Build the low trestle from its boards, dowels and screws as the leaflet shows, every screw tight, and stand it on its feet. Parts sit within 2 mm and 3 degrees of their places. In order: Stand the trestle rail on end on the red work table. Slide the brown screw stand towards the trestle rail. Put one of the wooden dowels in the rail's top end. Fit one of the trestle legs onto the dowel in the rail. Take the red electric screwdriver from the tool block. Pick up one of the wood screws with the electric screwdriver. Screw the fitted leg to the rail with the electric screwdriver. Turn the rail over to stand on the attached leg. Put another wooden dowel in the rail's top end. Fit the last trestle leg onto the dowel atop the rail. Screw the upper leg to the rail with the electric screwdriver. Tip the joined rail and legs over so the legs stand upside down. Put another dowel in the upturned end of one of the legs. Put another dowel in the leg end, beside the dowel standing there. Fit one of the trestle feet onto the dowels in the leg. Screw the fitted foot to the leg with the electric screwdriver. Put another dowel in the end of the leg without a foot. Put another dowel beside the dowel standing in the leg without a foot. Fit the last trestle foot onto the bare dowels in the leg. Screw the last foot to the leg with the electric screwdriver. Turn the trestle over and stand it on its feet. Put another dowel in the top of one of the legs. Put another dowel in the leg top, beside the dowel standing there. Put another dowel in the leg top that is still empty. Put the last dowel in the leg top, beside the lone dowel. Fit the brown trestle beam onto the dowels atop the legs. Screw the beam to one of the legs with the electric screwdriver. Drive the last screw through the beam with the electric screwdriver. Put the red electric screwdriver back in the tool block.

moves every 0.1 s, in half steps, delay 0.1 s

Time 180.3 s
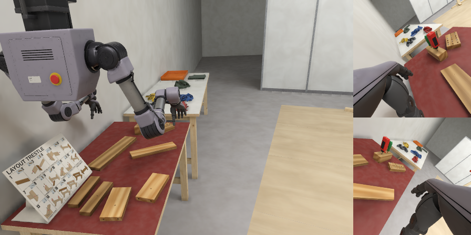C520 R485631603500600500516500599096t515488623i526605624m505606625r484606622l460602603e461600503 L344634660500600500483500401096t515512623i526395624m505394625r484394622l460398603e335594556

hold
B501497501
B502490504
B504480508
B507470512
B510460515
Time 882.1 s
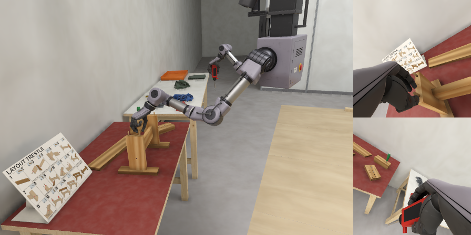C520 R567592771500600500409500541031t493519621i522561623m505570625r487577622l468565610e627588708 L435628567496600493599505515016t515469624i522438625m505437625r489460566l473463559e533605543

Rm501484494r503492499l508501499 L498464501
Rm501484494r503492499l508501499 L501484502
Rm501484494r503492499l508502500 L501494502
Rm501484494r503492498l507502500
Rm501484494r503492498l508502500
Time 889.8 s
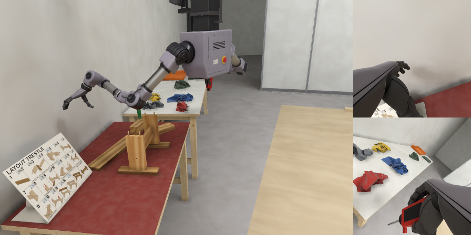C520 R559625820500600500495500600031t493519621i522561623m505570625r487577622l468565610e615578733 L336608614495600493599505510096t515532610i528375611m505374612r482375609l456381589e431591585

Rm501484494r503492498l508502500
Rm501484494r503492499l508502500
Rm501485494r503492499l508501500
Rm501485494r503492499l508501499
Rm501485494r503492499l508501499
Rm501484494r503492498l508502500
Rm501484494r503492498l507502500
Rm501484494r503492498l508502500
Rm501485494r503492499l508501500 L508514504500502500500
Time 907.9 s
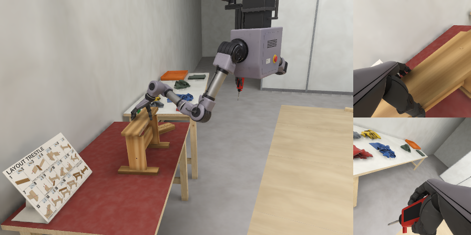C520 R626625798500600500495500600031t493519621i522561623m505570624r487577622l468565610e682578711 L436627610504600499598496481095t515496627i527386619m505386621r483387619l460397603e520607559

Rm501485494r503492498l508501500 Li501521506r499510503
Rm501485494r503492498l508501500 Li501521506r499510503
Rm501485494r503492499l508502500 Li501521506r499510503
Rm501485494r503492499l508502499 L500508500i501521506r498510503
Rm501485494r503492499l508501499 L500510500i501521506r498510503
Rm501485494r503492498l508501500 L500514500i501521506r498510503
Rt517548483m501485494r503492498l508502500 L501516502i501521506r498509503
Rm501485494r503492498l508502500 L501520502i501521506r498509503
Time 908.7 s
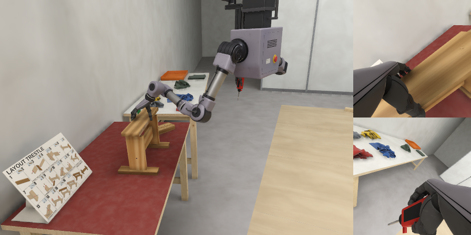C520 R626626798500600500495500600031t493519621i522561623m505570624r487577622l468565609e682578711 L436628610503600499598497481095t515496627i527386619m505387620r483388619l460397603e520607559

Rm501485494r503492499l508502500 L500522500t504453494i501520506r498509503
Rm501485494r503492499l508501500 L502524499t503455495i498525506m500514503
Rm501485494r503492499l508501500 L502526499
Rm501485494r503492499l508501500 L503528501
Rm501485494r503492499l508501500
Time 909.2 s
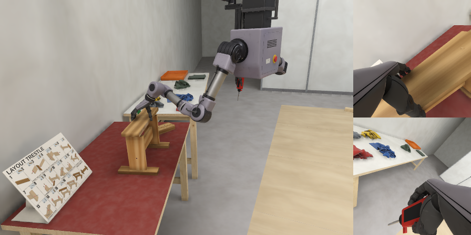C520 R625626798500600500495500600031t492519621i522561623m505570624r487577622l468565610e682578711 L436629610503600499598497481095t515498626i527388620m505389621r483389619l460397603e520607559

Rt519547484m501485494r503492498l508501500
Rm501485494r503492498l508501500
Rm501485494r503492498l508502500
Rm501485494r503492499l508502499
Rm501485494r503492499l508502499
Rm501485494r503492499l508501500 L504520499
Rm501485494r503492499l508502500 L504512499
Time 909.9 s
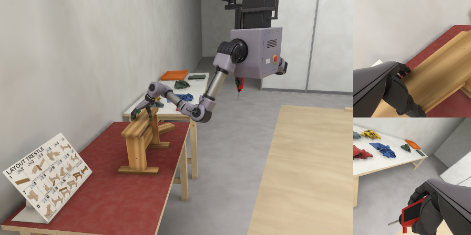C520 R625626798500600500495500600031t493519621i522561623m505570624r487577622l468565609e682578711 L435629610502600499598498481095t514499626i527389620m505389621r483390620l460397603e520607560

Rm501485494r503492498l508501500 L504508499
Rm501485494r503492498l508501500 L504504501t502455496i499522505l500498499
Rm501485494r503492498l508501500 L504506501t501479501i499510503m500506501r500503501l500499500
Rm501485494r503492499l508502500 L502506499t500501500i500501500m500501500r500501500
Rm501485494r503492499l508502500 Li500500499m500500499r500500499
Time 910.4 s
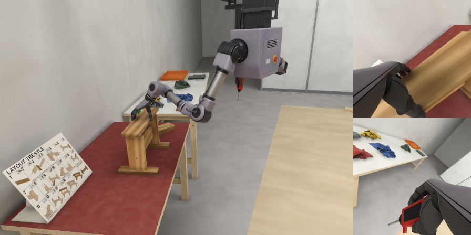C520 R625625798500600500495500600031t493519621i522561623m505570624r487577622l468565610e682578711 L436629610503600499598497481096t515499626i527388620m505388621r483389619l460396602e520607559

Rm501485494r503492499l508502500 Lt500501500i500500499m500500499r500499499l500499500
Rm501485494r503492498l508501500 Li500499499m500499499l500499499
Rm501485494r503492498l508501500 Lt500499500i500499499m500498499r500498499l500498499
Rm501485494r503492499l508501499 Lt500505499i501495497m500494497r500495497l499496497
Rm501485494r503492499l508502499 Lt500518492i501489492m500490493r499492495l498491493
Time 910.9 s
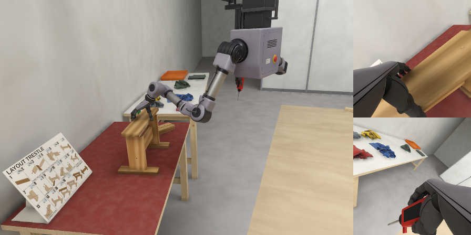C520 R626625798500600500495500600031t493519621i522561623m505570624r487577622l468565610e682578711 L436629610503600499598497481096t515502626i527385617m505386619r483387618l460396602e520607559

Rm501485494r503492499l508502500 L501500502t500526490i502486490m500488492r499491494l497489491
Rm501485494r503492498l507502500 Lt500523488i501487490m500488491r499490492
Rm501485494r503492498l508502500 Lt500514491i501493494m500493494l498489490
Rm501485494r503492498l508501500 Li500498498m500497497r500497497
Rm501485494r503492499l508501500 Lt500504496i500501501m500501501l499495495
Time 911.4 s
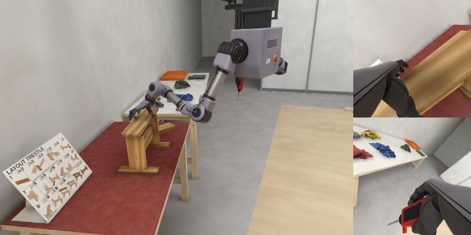C520 R626625798500600500495500600031t493519621i522561623m505570624r487577622l468565609e682578711 L436629610503600499598496481096t515530613i529369605m505370608r482373608l457383592e520607559

Rm501485494r503492499l508501500 Li500502502m500502502r500501501
Rm501485494r503492499l508502500 L500498500i500502503m500503503
Rm501485494r503492498l508502500 Lt500500499i500503502
Rm501485494r503492498l508502500 L500498500i500503502m500502502
Rm501485494r503492498l508501500 Li500503502
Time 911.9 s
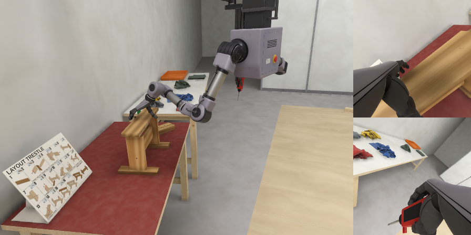C520 R626625798500600500495500600031t493519621i522561623m505570624r487577622l468565610e682578711 L436629610503600499598496481096t515532610i528372608m505373611r482374609l456381589e520607559

Rm501485494r503492499l508501500 Li500502503m500501501
Rm501485494r503492499l508501499
Rm501485494r503492499l508502499 Li500502501
Rm501485494r503492498l508502500 L500488500
Rm501485494r503492498l508502500 L500470500
Rm501485494r503492498l508501500 L498450501
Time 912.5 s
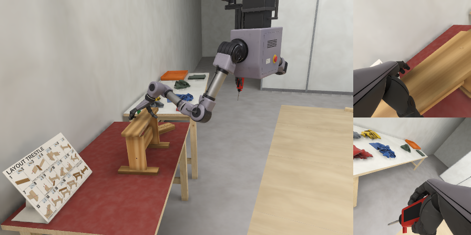C520 R626625798500600500495500600031t493519621i522561623m505570624r487577622l468565609e682578711 L436628610504600499598496481096t515531611i528376611m505374612r482374609l456381589e520607559

Rm501485494r503492499l508501500 L500438500
Rm501485494r503492499l508502500 L501446502
Rm501485494r503492499l508502500 L501460502
Rm501485494r503492498l508502500 L500480500
Rm501485494r503492498l508501500
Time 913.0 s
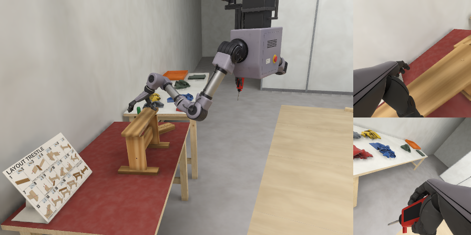C520 R626625798500600500495500600031t493519621i522561623m505570624r487577622l468565610e682578711 L436615610503600499598497481096t515531611i528376611m505374612r482374609l456381589e515604559

Rm501485494r503492499l508501500
Rm501485494r503492499l508501500
Rm501485494r503492499l508502500 L501500502
Rm501485494r503492498l508502499 Lt507497503i500498500
Rm501485494r503492498l508501499 Lt533476509i501495497m500494500r500498499
Rm501485494r503492498l508501500 Lt559441501i501490493m500485498r499493497l500499499
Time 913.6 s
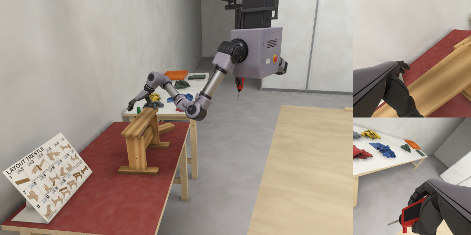C520 R626625798500600500495500600031t493519621i522561623m505570624r487577622l468565610e682578711 L436614610503600499598496481096t516531611i528375611m505374612r482374609l456381589e514603559

Rm501485494r503492499l508502500 Lt556408479i501488491m500481495r499486493l499498497
Rm501485494r503492499l508502500 Lt516396459i501489492m500481490r499486492l499496495
Rm501485494r503492499l508502500 Lt482422463r499492495
Rm501485494r503492498l508502500 Lt476461481i501496496r500497497
Rm501485494r503492498l508501500 Lt485488495r500497497
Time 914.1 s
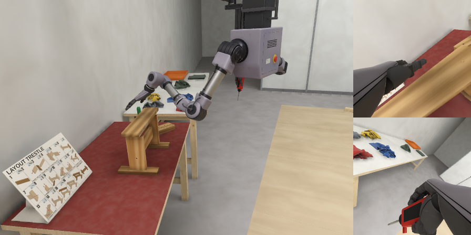C520 R626625798500600500495500600031t493519621i522561623m505570624r487577622l468565609e682578711 L436614610503600499598496481042t575411580i530359600m505348603r480358600l456378586e514603559

Rm501485494r503492498l508501500 Lt491495498i500498498l500499498
Rm501485494r503492499l508501500 L502506512501504502500
Rm501485494r503492499l508502500 L502514529503508508500
Rm501485494r503492499l508502500 L506526553507516514500i500500499l500499498
Rm501485494r503492498l508501500 L509538571512522521500i500499499l500499498
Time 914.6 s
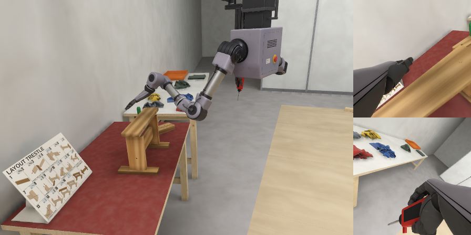C520 R625626798500600500495500600031t493519621i522561623m505570624r487577622l468565610e682578711 L436615612501600500598499478030t556397574i530356597m505347602r480355597l456378586e515605561

Rm501485494r503492498l508501499 L508544582513526525500i500500499
Rm501485494r503492499l508501499 L508546586512526528500i500501500
Rm501485494r503492499l508502500 L508546588512526528500i500501501
Rm501485494r503492499l508502500 L511548590515526529500
Rm501485494r503492498l508502500 L508546588515526529500
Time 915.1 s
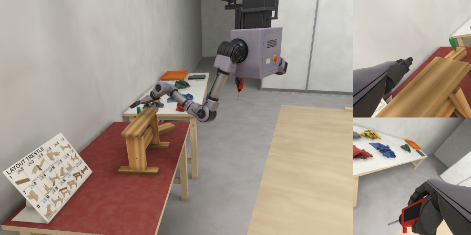C520 R626625798500600500495500600031t493519621i522561623m505570624r487577622l468565609e682578711 L437626634481598512588522459029t556396574i530357597m505347602r480355597l456379587e530612574

Rm501485494r503492498l508501500 L508548588514528527500
Rt517548483m501485494r503492498l508502500 L507550578513526523500
Rm501485494r503492499l508502500 L505552562511520519500
Rm501485494r503492499l508502500 L503546539509512514500
Rm501485495r503492499l508501500 L502538518
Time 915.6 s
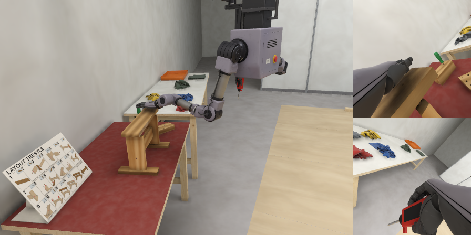C520 R626625798500600500495500600031t492519621i522561623m505570624r487577622l468565610e682578711 L439638655465590527570544444029t556396574i530357597m505347602r480355597l456379587e539615584

Rm501485495r503492498l508501500 L499524504
Rm501485495r503492498l508501500 L499512498
Rt518547484m501485494r503492499l508501500
Rm501485494r503492499l508501499 Lt499499500
Rm501485494r503492499l508501499
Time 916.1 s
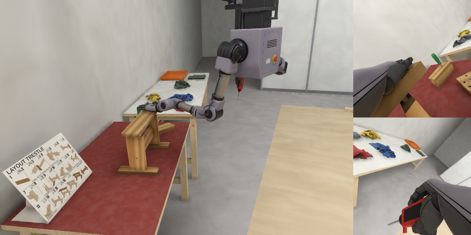C520 R626625798500600500495500600031t492519621i522561623m505570625r487577622l468565610e682578711 L439643657463588531568548444029t556396574i530357597m505347602r480355597l456379587e540615585

Rm501485494r503492498l508502500 L499510498
Rm501485494r503492498l507502500 L499516498t499500501
Rm501485494r503492499l507502500 L499520498t500500501
Rm501485494r503492499l508501500 L501526497
Rm501485494r503492499l508501500 L501530497
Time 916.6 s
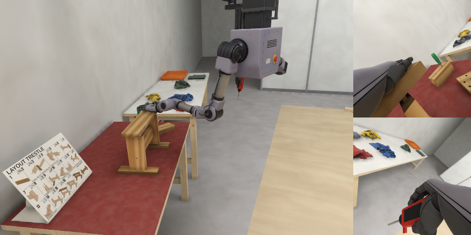C520 R625625798500600500495500600031t492519621i522561623m505570624r487577622l468565609e682578711 L439643657463588531568548444029t556396574i530357597m505347602r480355597l456379587e540615585

Rm501485494r503492499l508501500 L501536497t499500501
Rm501485494r503492498l507501500 L503538497497500499500
Rm501485494r503492498l507501500 L503542497
Rm501485494r503492498l507501500 L501546496t499500501
Rm501485494r503492499l507501500 L501546496
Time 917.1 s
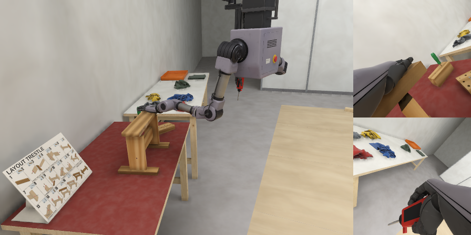C520 R625626798500600500495500600031t492519621i522561623m505570624r487577622l468565610e682578711 L439644658464588531568548444029t557396574i530357597m505347602r480355597l456379587e540615585

Rm501485494r503492499l507502500 L501548496t499500501
Rt519548483m501485494r503492499l507502500 Lt497499501
Rm501485494r503492499l507501499 L502548495
Rm501485494r503492499l507501499
Rm501485494r503492498l507501500 Lt499500501
Rm501485494r503492498l507502500 L501550496t499500501
Rm501485494r503492498l507502500
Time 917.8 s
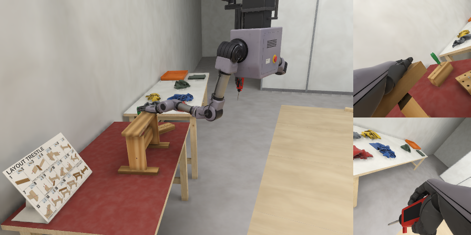C520 R625626798500600500495500600031t493519621i522561623m505570624r487577622l468565609e682578711 L439645658464588531568547444029t557396574i530357597m505347602r480355597l456379587e540615585

Rm501485494r503492499l507501500 Lt499500501
Rm501485494r503492499l507501500
Rm501485494r503492499l507501500
Rm501485494r503492499l507501500
Rm501485494r503492498l507501500
Rm501485494r503492498l507501500 L503502501500500500500t498500500
Rm501485494r503492498l507501500 L502508499498500501500
Rm501485494r503492499l507502500 L499518496t498500500
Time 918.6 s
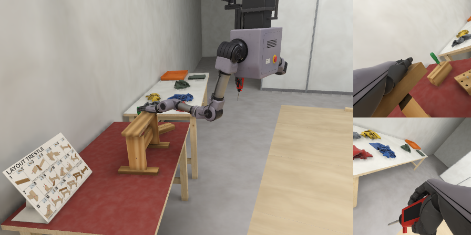C520 R625626798500600500495500600031t493519621i522561623m505570624r487577622l468565610e682578711 L439644658466589531569546444029t555396575i530357597m505347602r480355597l456379586e540615585

Rm501485494r503492499l507502500 L500508494t499500500
Rm501485494r503492499l507501499 L502486495t501501500
Rm501485494r503492499l507501499 L501468497499500503500t502501500
Rm501485494r503492498l507501500 L500456500t500499500
Rm501485494r503492498l507502500 L499466503
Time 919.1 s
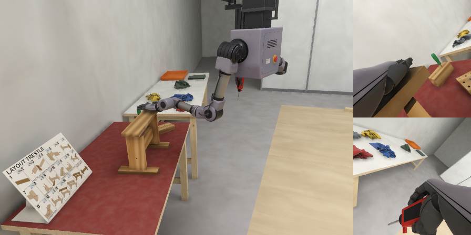C520 R626625798500600500495500600031t493519621i522561623m505570624r487577622l468565609e682578711 L439640657464588530568547444030t555397574i530357597m505347602r480355597l456378586e540615585

Rm501485494r503492498l507502500 L500484500t500499500
Rm501485494r503492499l507501500
Rm501485494r503492499l507501500 L500500500t501501500
Rm501485494r503492499l507501500 Lt499500500
Rm501485494r503492498l507501500 L495494493497496499500t500500501
Rm501485494r503492498l507501500 L488486479496488495500t498499500
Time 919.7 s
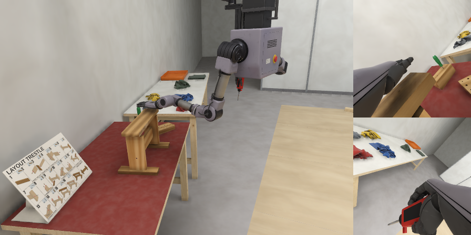C520 R626625798500600500495500600031t493519621i522561623m505570624r487577622l468565610e682578711 L439637657464588530568547444030t557397574i530357597m505347602r480355597l456378586e539615584

Rm501485494r503492499l507501500 L476474462493480492500t499500500
Rm501485494r503492499l507502500 L468468446491474488500
Rm501485494r503492499l507502500 L464468434490470489500t501500500l500498498
Rm501485494r503492498l507501500 L464474428490468489500
Rm501485494r503492498l507501500 L463478420488464490500l500498498
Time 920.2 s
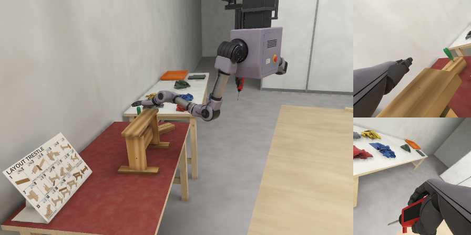C520 R625625798500600500495500600031t493519621i522561623m505570624r487577622l468565610e682578711 L433631646466592519580539454029t555396574i530357597m505347602r480355597l456378585e534613582

Rm501485494r503492498l507501499 L464484417490464491500
Rm501485494r503492499l507501499 L466488410492464495500
Rm501485494r503492499l507502500 L472492404493464498500
Rm501485494r503492499l507502500 L476496398494464502500
Rm501485494r503492498l507502500 L482500398495466504500
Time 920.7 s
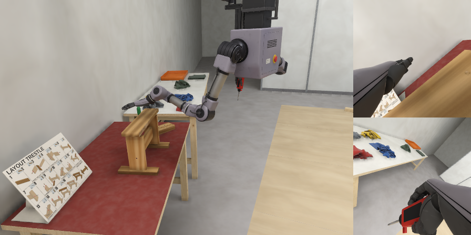C520 R626625798500600500495500600031t493519621i522561623m505570624r487577622l468565609e682578711 L424627622469595502593530480029t556396574i530357597m505347602r480355597l455377584e526611573

Rm501485494r503492498l507501500 L487504394498468505500
Rm501485494r503492499l507501500 L492508395499468509500
Rm501485494r503492499l507501500 L495514398500470511500
Rm501485494r503492499l507501500 L500520398500470513500
Rm501485494r503492498l507501500 L502528399501470515500
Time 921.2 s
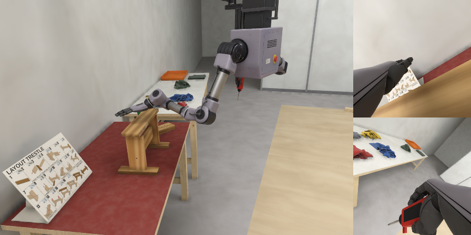C520 R626625798500600500495500600031t493519621i522561623m505570624r487577622l468565610e682578711 L421628595465593491593536508029t556396574i530357597m505347602r480355597l455377584e525608554

Rm501485494r503492498l507501500 L505536401502472516500
Rm501485494r503492498l507501500 L506546415503476514500
Rm501485494r503492499l507501500 L505550437503482509500
Rm501485494r503492499l507501500 L502546465502488506500
Rm501485494r503492499l507501500 L503538484
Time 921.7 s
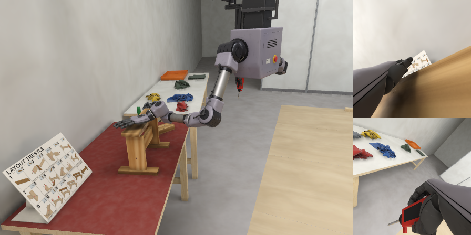C520 R626625798500600500495500600031t493519621i522561623m505570624r487577622l468565610e682578711 L421637571457589484584546529029t556396574i530357597m505347602r480355597l455377584e530605539

Rm501485494r503492499l507502499 L502524499
Rm501485494r503492498l507502499
Rm501485495r503492498l507502500 Lt501500500
Rm501485494r503492498l507501500
Rm501485494r503492499l507501500 Lt502501500
Rm501485494r503492499l507501500 L500508500t499500500
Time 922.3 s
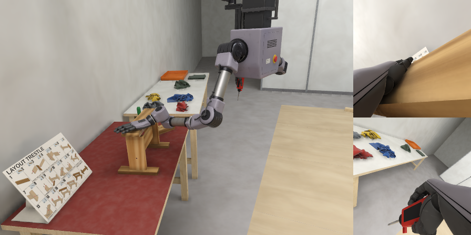C520 R626625798500600500495500600031t493519621i522561623m505570625r487577622l468565610e682578711 L421642569456588484583547531029t557396574i530357597m505347602r480355597l455377584e531605539

Rm501485494r503492499l507501500 L500512500t500501500
Rm501485494r503492498l507501500 L501518502t499500500
Rm501485494r503492498l507501500 L503522501t499500500
Rm501485494r503492499l507502500 L503526503t503501500
Rm501485494r503492499l507502500 L503530501t503501500
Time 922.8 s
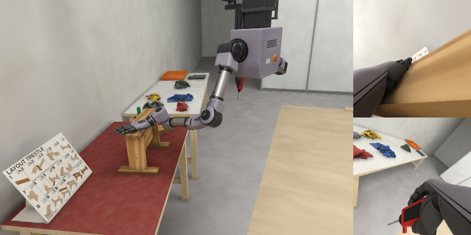C520 R625626798500600500495500600031t493519621i522561623m505570624r487577622l468565610e682578711 L421643569456588485582547531029t553396574i530357597m505347602r480355597l455377584e531606540

Rm501485494r503492499l507501500 L504532501
Rm501485494r503492498l507501500 L504536501t502501501
Rm501485494r503492498l507501500 L504538501
Rm501485494r503492498l507501499 L504538499t503501501
Rm501485494r503492499l507501499 L506540498
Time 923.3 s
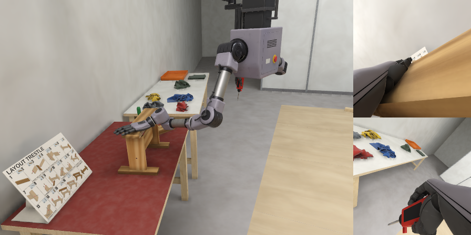C520 R625626798500600500495500600031t493519621i522561623m505570624r487577622l468565610e682578711 L421645570455588487583547531028t553395574i530357597m505347602r480355597l455377584e532606540

Rm501485494r503492499l507502500 L505542496l500501501
Rm501485494r503492499l507502500 Lt503502501
Rm501485494r503492498l507502500 L506542494t503502501
Rm501485494r503492498l507501500
Rm501485494r503492499l507501500 L507544495l500501500
Rm501485494r503492499l507501500 Ll500500499
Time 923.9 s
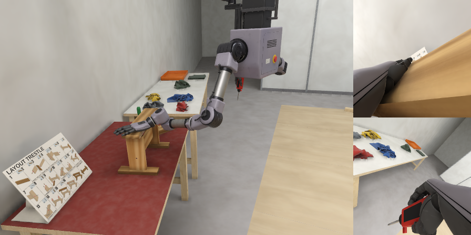C520 R625626798500600500495500600031t493519621i522561623m505570624r487577622l468565610e682578711 L421645570455588487583547531029t554396574i530357597m505347602r480355597l456378586e532606540

Rm501485494r503492499l507501500 Lt504502501l500501500
Rm501485494r503492498l507501500 Ll500500499
Rm501485494r503492498l507501500 Lt504502501l500500498
Rm501485494r503492498l507501500 Ll500500498
Rm501485494r503492499l507501500 Lt504502500l500499497
Rm501485494r503492499l507501500 Lt505502500l500499496
Rm501485494r503492499l507502500 L507534495t504502500
Rm501485494r503492499l507502500 L505520496t504502501l500499497
Rm501485494r503492498l507501499 L506500498l500501502
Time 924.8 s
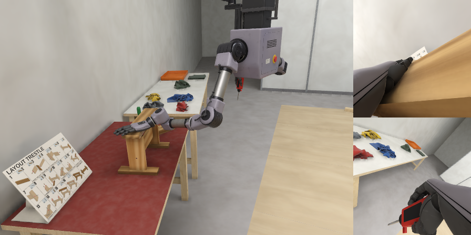C520 R625626798500600500495500600031t493519621i522561623m505570624r487577622l468565610e682578711 L421645570456589488583546532029t556396574i530357597m505347602r480355597l455377582e532606540

Rr503492498l507501499 L504478501l501502504
Rm501485494r503492498l507501500 L501462502l500502503
Rm501485494r503492499l507502500 L498454501t498499500l500500501
Rm501485494r503492499l507502500 L498468501t497498499
Rm501485494r503492499l507501500 L501486502
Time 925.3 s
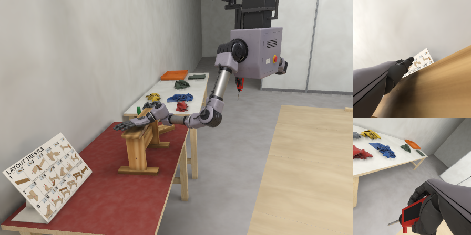C520 R625625798500600500495500600031t493519621i522561623m505570624r487577622l468565609e682578711 L421637570456588484583547531030t558397575i530357597m505347602r480355597l456378585e530605538

Rm501485494r503492499l507501500 Lt500500499
Rm501485494r503492498l507501500
Rm501485494r503492498l507501500 Lt499500500
R503494497501502496500m501485494r503492498l507501500 L500486500
R509488490501506491500m501485494r503492499l507501500 L499464498
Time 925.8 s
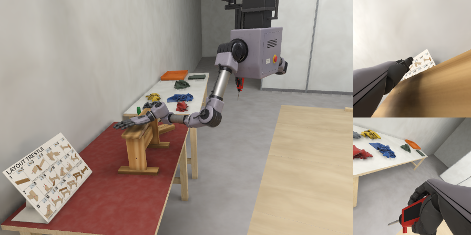C520 R626625798501600500495500600031t493519621i522561623m505570624r487577622l468565610e682578711 L421636570456588483583547531029t556396574i530357597m505347602r480355597l456378585e530604538

R515480482502508487500m501485495r503492499l507502500 L499440496
R520474474501512480500m501485495r503492499l507502500 L500428494
R524468472503514478500m501485494r503492498l507501500 L501434496
R522472473503512478500m501485494r503492498l507501499 L499452498
R518478479502510482500m501485494r503492499l507501499 L500474500
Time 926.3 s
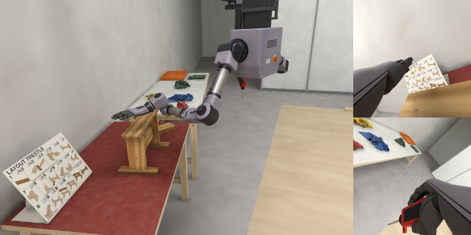C520 R631620792515599502505498600031t493519621i522561623m505570625r487577622l468565610e684575711 L421621569456588484583547531029t555396574i530357597m505347602r480355597l456378585e525598531

R512484485500506489500m501485494r503492499l507502500
R506492494500504494500m501485494r503492499l507502500
R506496498m501485494r503492498l507501500
Rm501485494r503492498l507501500
R500498500m501485494r503492498l507501500
